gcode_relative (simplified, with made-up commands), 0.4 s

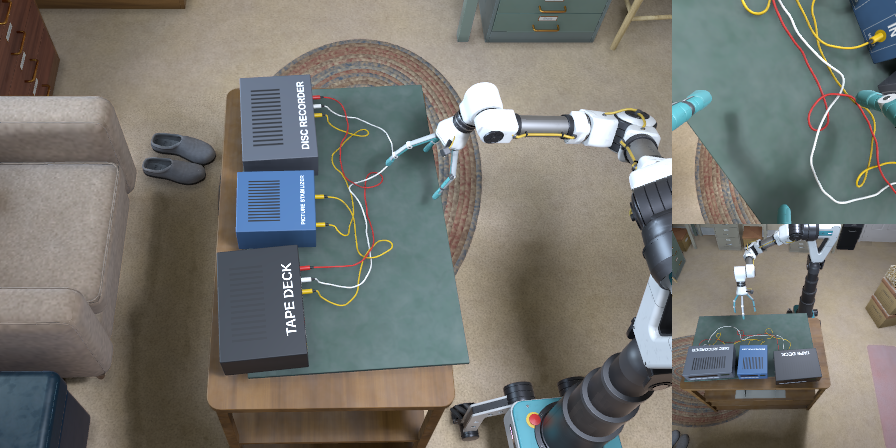R 407 -605 120, 44 0 -90, 44 -87 22, 160, tips 0 -87 199, 75 43 200, -75 43 199. Base. Camera 773 503 1785, -7 -50 -86, -99 10 2

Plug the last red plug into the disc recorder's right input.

G91 G1 X-36.3 Y-79.9 Z-26.3 A-0.2 B0.3 C-0.3 S160.5
